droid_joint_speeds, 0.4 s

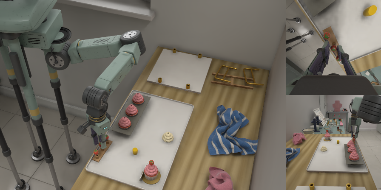R joints -2 107 85 109 72 90 25, 497 -375 878, 0 1 -100, 74 -67 0, 24. Torso joints 592. Camera 783 -1217 1940, -10 73 -68, 99 14 0

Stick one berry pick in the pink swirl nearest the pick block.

[0.00, 0.00, 0.00, 0.00, 0.00, 0.00, 0.00, 0.87, 0.000]
